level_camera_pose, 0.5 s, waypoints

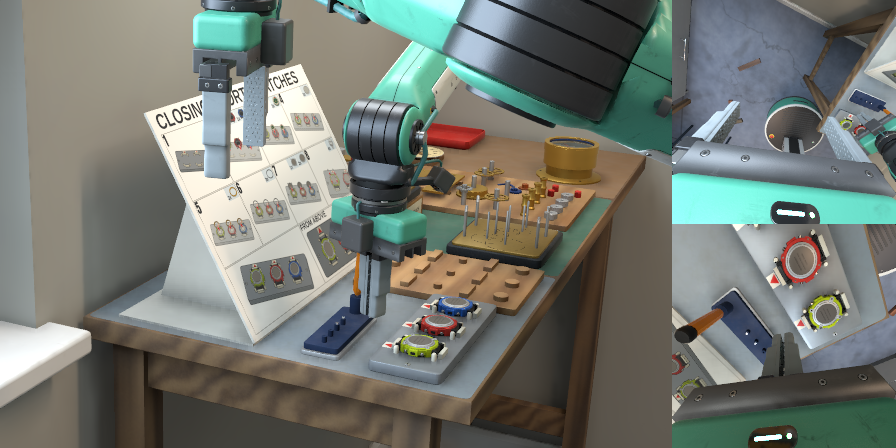R 64 486 1223, 0 100 0, 71 0 -70, 3. L -77 236 956, 0 100 0, 19 0 98, 110. Base. Camera 545, 1 30 95, 100 -4 0
R516622556500600500571500430003 L481559489500600500519500598110 B500500500

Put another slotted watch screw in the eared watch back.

R535623552500600500545500411005
